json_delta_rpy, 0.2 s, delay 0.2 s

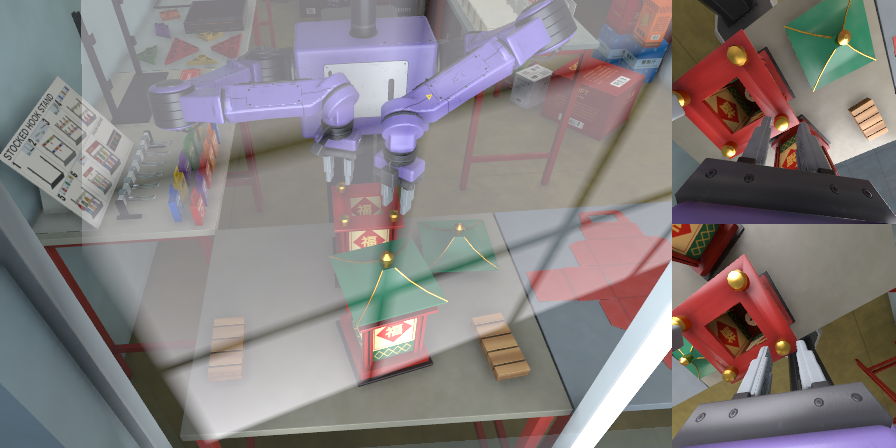R 314 -76 241, 0 0 -100, -34 -94 0, 36. L 417 45 241, -1 0 -100, 65 76 -1, 36. Base. Camera 1232 -91 971, -72 0 -69, 4 100 -4

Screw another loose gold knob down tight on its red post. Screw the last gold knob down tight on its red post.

{"right": {"position": {"x": -0.2, "y": 0.1, "z": -10.9}, "rotation": {"roll": -0.2, "pitch": -0.1, "yaw": 16.6}}, "left": {"position": {"x": -0.1, "y": -0.6, "z": -10.3}, "rotation": {"roll": 0.3, "pitch": -0.3, "yaw": 17.6}}}
